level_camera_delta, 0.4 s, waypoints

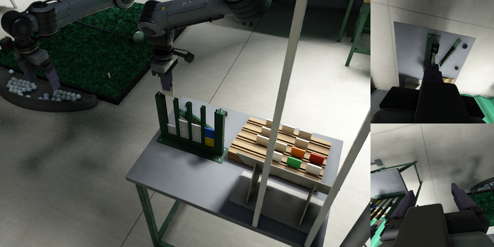R -512 665 859, 0 100 0, -90 0 43, 94. L -104 733 891, 0 100 0, 44 0 90, 5. Base. Camera 1022, -4 72 69, 100 6 0

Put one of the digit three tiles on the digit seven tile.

R500500500 L501538500500500500495 B500500500
